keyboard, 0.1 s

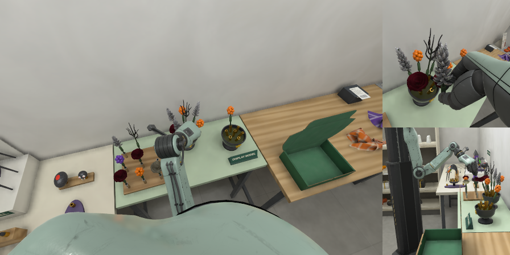R -35 672 453, -16 94 30, 71 -10 70, 0, tips 19 42 149, 22 68 150, 8 54 78, -14 50 69. Base. Head 33 53. Camera 936, 0 80 60, 100 0 0

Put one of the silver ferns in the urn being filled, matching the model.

> d23 w7 l1 x1
